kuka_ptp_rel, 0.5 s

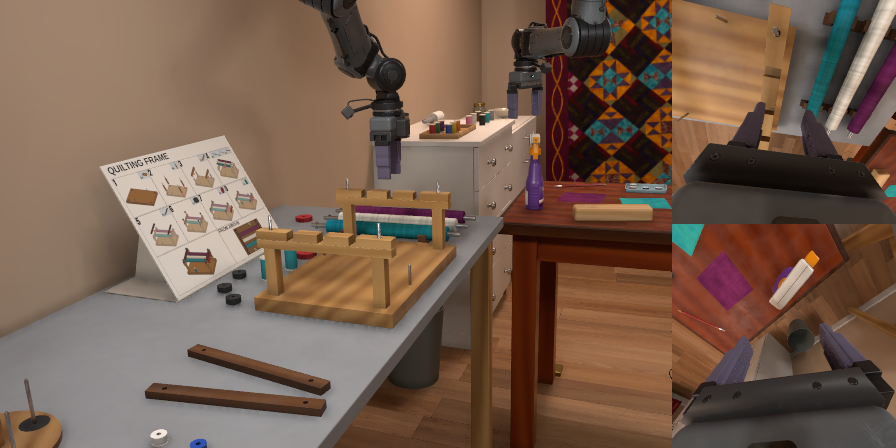R joints -1 -1 28 95 4 -94 -31, 380 -429 1036, 0 0 -100, 0 100 0, 94. L joints -10 53 -43 115 -52 -55 -43, 185 258 989, 0 0 -100, 50 -87 0, 52. Torso joints 748. Base. Camera -933 1165 1262, 80 -54 -26, -57 -82 -6

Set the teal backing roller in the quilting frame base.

R: PTP_REL {A1 -0.05, A2 -0.05, A3 -0.04, A4 -0.01, A5 0.01, A6 0.05, A7 0.03}
L: PTP_REL {A1 11.37, A2 -13.22, A3 -5.08, A4 -19.51, A5 3.65, A6 0.50, A7 -9.04}
